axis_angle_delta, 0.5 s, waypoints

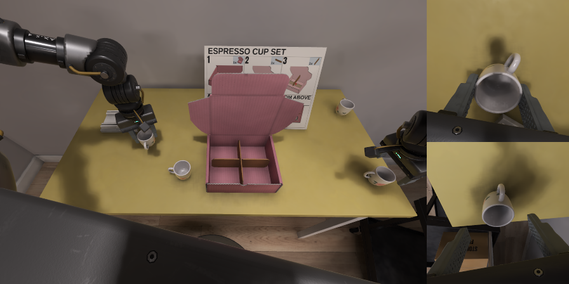R 472 -446 104, 14 -35 -93, 93 38 0, 80. L 447 339 63, 0 0 -100, -60 80 0, 54. Base. Camera 121 16 583, 56 12 -82, 22 -98 0

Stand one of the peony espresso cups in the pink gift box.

right position: 0.0 0.0 0.0
left position: -3.0 -8.8 4.9; rotation: -0.01 0.00 -1.00 15.0; gripper: 4.8
base: 0.0 0.0 0.0
